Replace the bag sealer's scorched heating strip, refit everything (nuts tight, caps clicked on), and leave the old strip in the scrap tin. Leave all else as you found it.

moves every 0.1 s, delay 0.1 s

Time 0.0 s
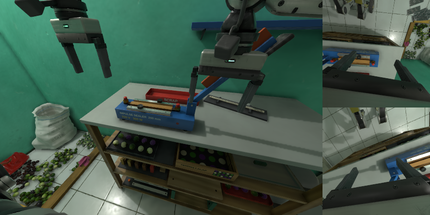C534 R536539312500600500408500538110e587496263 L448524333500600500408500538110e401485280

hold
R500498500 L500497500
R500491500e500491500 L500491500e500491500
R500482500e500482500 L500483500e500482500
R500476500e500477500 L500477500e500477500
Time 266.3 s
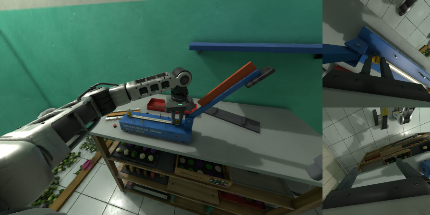C534 R584554269500600500408500538110e624513210 L518586347500600500401500487023e451544326

L500500500500504500500
L500500500500523500500
L500500500500543500500
L500500500500552500500e499493501
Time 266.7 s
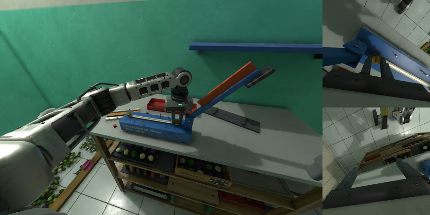C534 R584554269500600500408500538110e624513210 L518586347500600500400500501023e451544326

L500500500500554500500
L500500500500554500500
L500500500500554500500
L500500500500555500500
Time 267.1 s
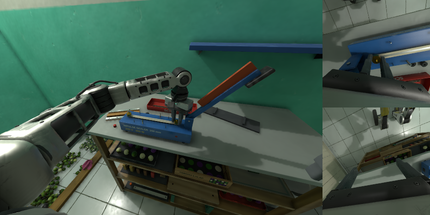C534 R584553269500600500408500538110e624513210 L518586347500600500430500571023e450542326

L500500500500555500500
L500500500500554500500
L500500500500554500500e498495500
L500500500500555500500
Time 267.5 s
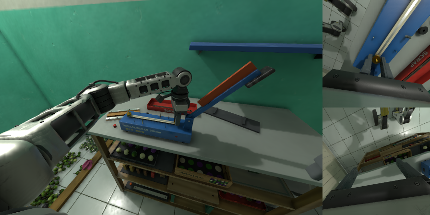C534 R584553269500600500408500538110e624513210 L519586347500600500503500600023e450541326

L499500500500555500500
L499500500500554500500
L500500500500553500500
L500500500500548500500
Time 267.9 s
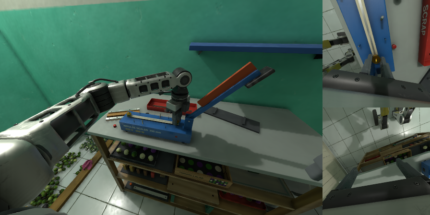C534 R584554269500600500408500538110e624513210 L518586347500600499574500568023e450540326

L500500500500542500500e498496500
L500500500500534500500
L500500500500526500500
L500500500500515500500
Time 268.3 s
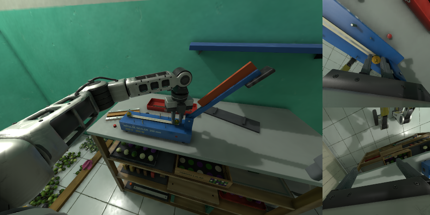C534 R584554269500600500408500538110e624513210 L518586347500600500599500513024e450539326

hold
hold
L500500500500509500500
L500500500500517500500
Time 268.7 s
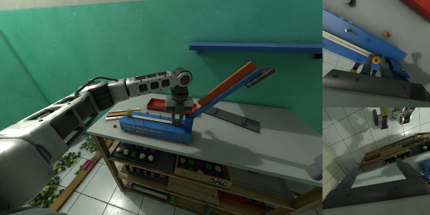C534 R584553269500600500408500538110e624513210 L518586347500600500600500500023e450539326

L500500500500521500500
L500500500500521500500
L500500499500514500500
hold
